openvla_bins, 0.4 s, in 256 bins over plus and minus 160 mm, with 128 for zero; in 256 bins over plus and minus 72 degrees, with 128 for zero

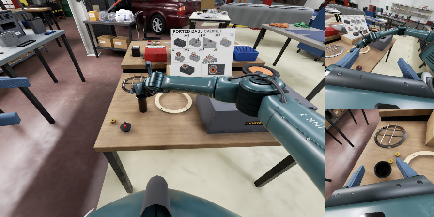R -108 -98 665, -43 -2 90, 85 -34 39, 90. L -287 -20 259, 86 -15 50, 47 64 -61, 110. Base. Head -2 43. Camera 533, 0 -74 -68

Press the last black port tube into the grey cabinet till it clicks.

126 135 134 128 128 128 209 128 128 128 128 128 128 255 128 128 128 128 128
